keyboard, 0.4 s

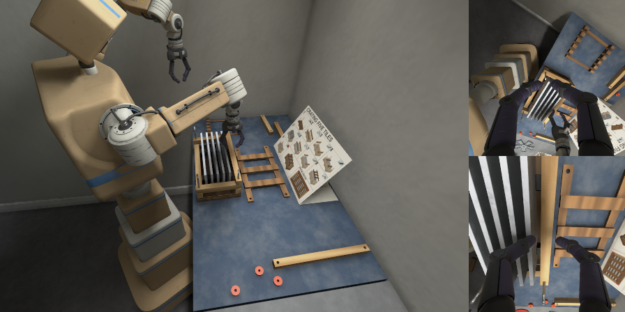R 3 657 790, 1 100 0, 99 -1 17, 33, tips 0 -26 146, 0 23 146. L -247 429 1007, 0 100 0, 77 0 64, 14, tips 0 16 146, 0 -15 146. Base. Camera 821, 1 68 74, 100 -2 0

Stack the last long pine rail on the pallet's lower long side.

R> a2 w2 thumb 0 1 0 index 0 1 1 L> a2 f1 w3 x1 B 0 -8 0.0
